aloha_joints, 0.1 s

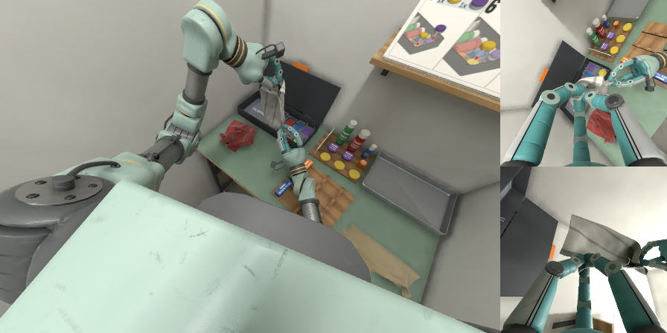R joints 12 -5 -22 71 155 -38 -140, 567 79 1005, 70 62 35, -34 -14 93, 0, tips 0 -6 149, 6 3 148, -9 7 149. L joints 47 20 -11 120 104 -136 131, 555 138 1205, 56 -48 -67, -76 -62 -19, 0, tips 0 2 145, 11 1 146, -2 -10 143. Torso joints 509. Base. Head 22 60. Camera 88 26 1526, 46 19 -87, 38 -93 0
[0.824, 0.350, -0.195, 2.099, 1.812, -2.381, 2.280, 0.00, 0.000, 0.002, 0.145, 0.011, 0.001, 0.146, -0.002, -0.010, 0.143, 0.215, -0.091, -0.382, 1.231, 2.709, -0.657, -2.452, 0.00, 0.000, -0.006, 0.149, 0.006, 0.003, 0.148, -0.009, 0.007, 0.149, 0.509, 0.000, 0.000, 0.000, 0.384, 1.047]

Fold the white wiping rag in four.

[0.824, 0.349, -0.194, 2.100, 1.812, -2.380, 2.281, 0.22, 0.000, -0.021, 0.128, -0.023, 0.013, 0.119, 0.021, 0.012, 0.120, 0.215, -0.091, -0.382, 1.231, 2.709, -0.657, -2.452, 0.32, 0.000, 0.026, 0.126, -0.029, -0.017, 0.115, 0.027, -0.016, 0.116, 0.509, 0.000, 0.000, 0.000, 0.384, 1.047]
